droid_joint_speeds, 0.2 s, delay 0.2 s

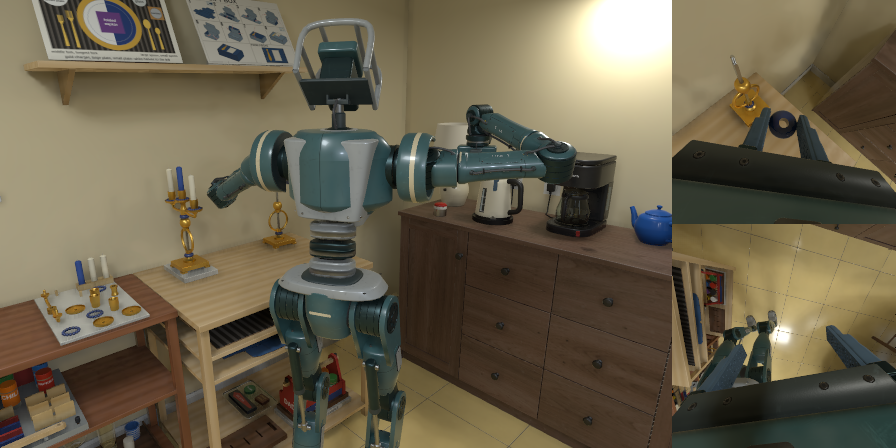R joints 114 84 -88 129 -71 108 -132, 299 -335 409, 0 0 -100, 0 -100 0, 110. L joints 30 57 -11 100 -133 74 21, 568 444 331, 70 8 -71, 11 -99 0, 37. Torso joints 482. Base. Camera -1115 -454 696, 89 36 -28, 37 -93 -2

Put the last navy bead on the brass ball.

[0.00, 0.00, 0.00, 0.00, 0.00, 0.00, 0.00, 0.00, 0.55, -0.12, -0.15, -1.03, 0.19, -0.21, -0.79, 0.77, 0.000, 0.000, 0.000, 0.00]
